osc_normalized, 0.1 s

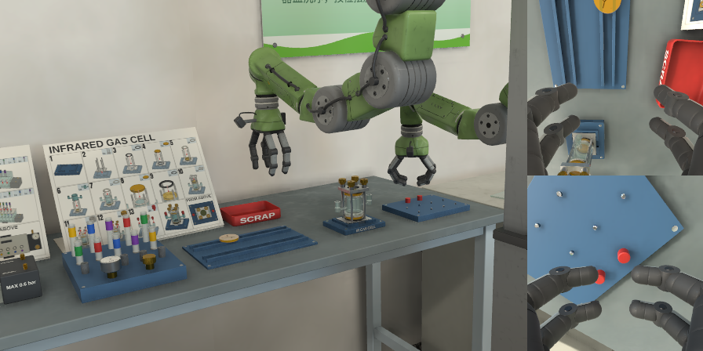R 534 -214 68, 8 -9 -99, 69 73 0, 27, tips 19 -22 131, 18 22 131, -18 21 131, -18 -21 131. L 562 232 180, 1 0 -100, 100 -1 1, 74, tips 19 45 146, 18 -45 147, -18 -45 146, -18 45 146. Base. Camera -702 881 467, 87 -44 -21, -46 -89 -5

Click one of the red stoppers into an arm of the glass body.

[0.019, -0.069, -0.054, 0.000, 0.000, 0.000, 0.56, 0.000, 0.000, 0.000, 0.000, 0.000, 0.000, 0.000, 0.000, 0.000, 0.000, 0.000, 0.000, 0.000, 0.000, 0.000, 0.000, 0.000, 0.000, -0.17, 0.000, 0.000, 0.000, 0.000, 0.000, 0.000, 0.000, 0.000, 0.000, 0.000, 0.000, 0.000, 0.000, 0.000, 0.000]
